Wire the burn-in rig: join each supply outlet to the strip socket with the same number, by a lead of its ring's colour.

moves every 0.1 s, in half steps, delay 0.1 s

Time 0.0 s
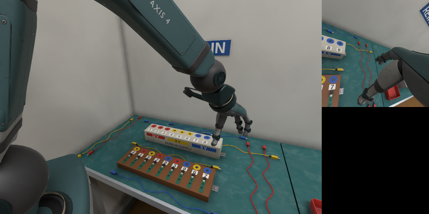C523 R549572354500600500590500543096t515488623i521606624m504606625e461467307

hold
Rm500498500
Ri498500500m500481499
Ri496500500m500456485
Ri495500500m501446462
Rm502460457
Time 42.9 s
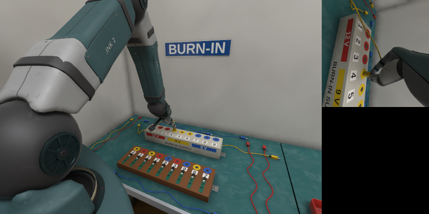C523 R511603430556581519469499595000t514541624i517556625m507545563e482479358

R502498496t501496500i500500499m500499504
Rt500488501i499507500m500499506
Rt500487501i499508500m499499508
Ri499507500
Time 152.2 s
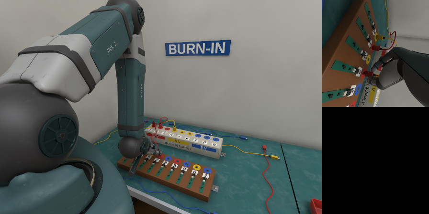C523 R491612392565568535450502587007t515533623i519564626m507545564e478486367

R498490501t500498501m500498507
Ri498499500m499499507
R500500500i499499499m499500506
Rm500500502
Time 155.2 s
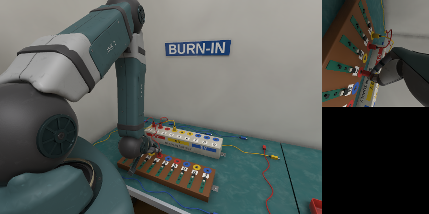C523 R492611392565567536452500588000t514540624i516556625m506545563e479486366

Ri503482493
R500508497
R502510496t503517493
R502512496
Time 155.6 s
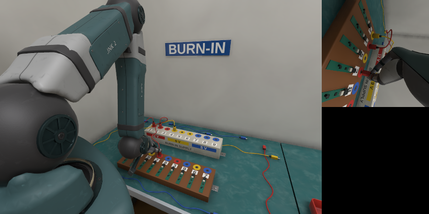C523 R492611392565567536452499588000t513541624i516556626m506545563e479486367

R503514498
R502516496
R504518495
R504516495
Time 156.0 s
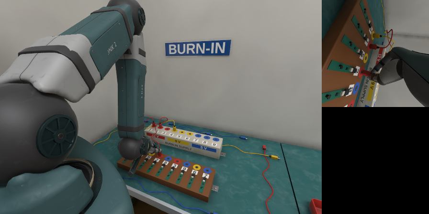C523 R492612392565567536452499588000t513541624i516556626m506545563e479488367

R504514495
hold
R503514498
R503514498496502501500
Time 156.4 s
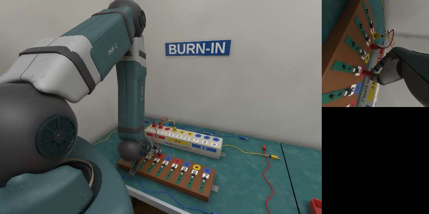C523 R492612392565567536452499588000t513541624i516556626m506545563e479488367

hold
hold
R503504498
R503496498
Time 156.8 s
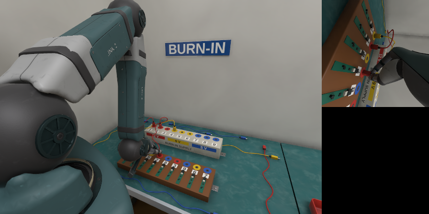C523 R492612392565567536452499588000t513542624i516557626m506545563e479487367

R504496499497500500500t502510496i502487495m500500502
Rt501497499i500499498m500498504
Rt500489500i499507499m500499507
Rt500488501i499509500
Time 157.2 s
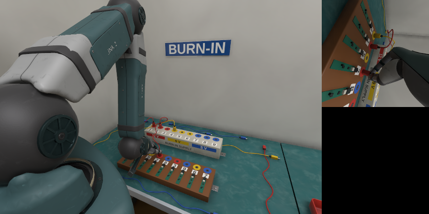C523 R492612392565568535452500588000t515539624i516557625m506544566e479486367

Rt500490501i499509501m500500503
Rt500496500i500504500m500500502
Rt500499500i500501500m500500502
R497498500i500499500m500500502
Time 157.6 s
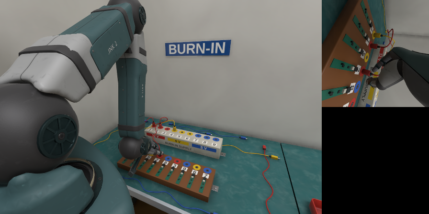C523 R492612391565568535452500588011t515529624i515566625m507544571e479486366

R489484496498498501500m500500502
R483472491494496502500m500500502
R483472491481496505500
R488476494469496509500
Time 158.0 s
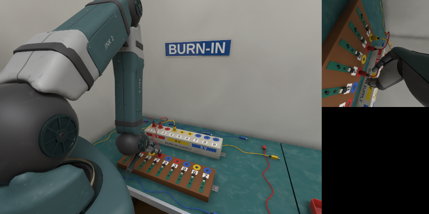C523 R489607390563571532450505587011t515529624i515565625m507544574e477479363

R489472496465498510500
R485460497465496510500t500498500i500502500
R487438503472496506500
R491416512481498505500t500498500
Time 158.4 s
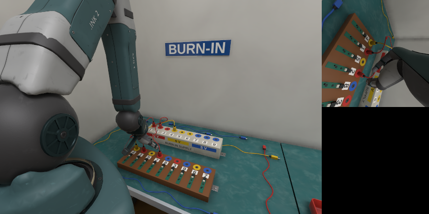C523 R487599389558580516447522582013t515527625i515566625m507544574e471461349

R499402516
R505398516
R513400507499502498500
R523408497499504498500
